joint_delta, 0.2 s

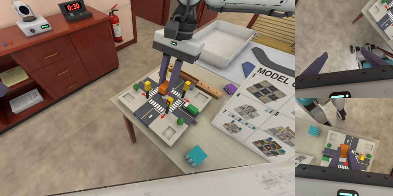R joints 109 34 -102 98 -63 84 105, 427 -111 1028, -15 14 -98, 71 71 -1, 25. L joints -7 123 31 113 129 -95 36, 341 334 1163, 0 0 -100, 0 -100 0, 128. Torso joints 385. Base. Camera 143 -9 1346, 60 -8 -80, -13 -99 0

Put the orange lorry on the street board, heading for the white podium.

R484459473517484429583476 L500501501499501500500500 B500500500
